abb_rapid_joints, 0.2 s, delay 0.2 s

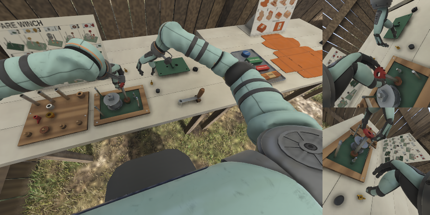R joints 68 45 -46 89 108 -81 3, 547 -83 116, 0 0 -100, 34 94 0, 37, tips 12 14 104, 20 64 105, 5 64 105. L joints 84 49 -65 119 85 -97 101, 475 46 153, 0 0 -100, -95 30 0, 33, tips 13 -16 104, 20 -61 105, 5 -62 105. Torso joints 241. Base. Camera 130 -21 499, 47 -17 -87, -28 -96 4
T_ROB_R: MoveAbsJ [68.1,44.9,-45.9,89.3,108.4,-81.0,2.8], vmax, fine, tool0;
T_ROB_R: g_MoveTo 36.8;
T_ROB_R: Set_thumb [12.3,14.5,104.2];
T_ROB_R: Set_index [20.2,63.6,105.4];
T_ROB_R: Set_middle [5.3,64.0,105.0];
T_ROB_L: MoveAbsJ [84.3,49.3,-65.2,119.4,84.7,-97.0,100.8], vmax, fine, tool0;
T_ROB_L: g_MoveTo 33.1;
T_ROB_L: Set_thumb [13.3,-15.7,104.4];
T_ROB_L: Set_index [20.1,-61.1,105.3];
T_ROB_L: Set_middle [4.9,-61.8,105.3];
Set_torso [241.1];
Set_base [0.0,0.0,0.0];

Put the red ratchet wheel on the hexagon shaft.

T_ROB_R: g_MoveTo 36.9;
T_ROB_R: Set_thumb [12.4,14.6,104.2];
T_ROB_R: Set_index [20.6,64.1,105.1];
T_ROB_R: Set_middle [5.2,64.0,105.0];
T_ROB_L: MoveAbsJ [85.3,47.8,-67.1,118.9,84.5,-99.8,107.4], vmax, fine, tool0;
T_ROB_L: g_MoveTo 17.7;
T_ROB_L: Set_thumb [13.6,-23.6,103.2];
T_ROB_L: Set_index [19.9,-58.7,104.9];
T_ROB_L: Set_middle [5.4,-56.0,103.8];
Set_base [0.0,0.1,0.0];
